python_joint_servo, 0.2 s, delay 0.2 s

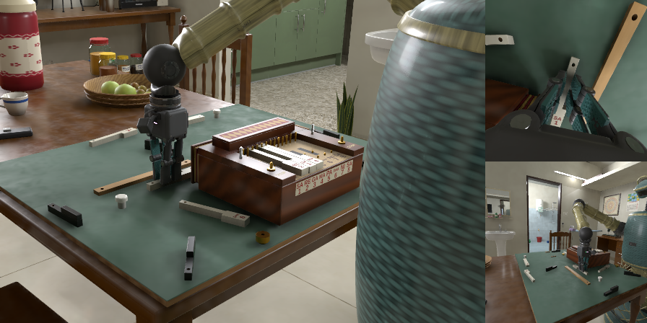R joints 118 21 51 104 112 59 -22, 712 -13 44, 0 0 -100, 100 -1 0, 12. Torso joints 506. Base. Camera -169 682 508, 64 -68 -36, -72 -70 3
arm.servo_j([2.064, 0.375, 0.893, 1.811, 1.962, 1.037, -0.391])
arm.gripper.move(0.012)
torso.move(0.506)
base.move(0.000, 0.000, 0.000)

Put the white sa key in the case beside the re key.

arm.servo_j([2.122, 0.395, 0.935, 1.809, 2.020, 1.108, -0.420])
arm.gripper.move(0.008)
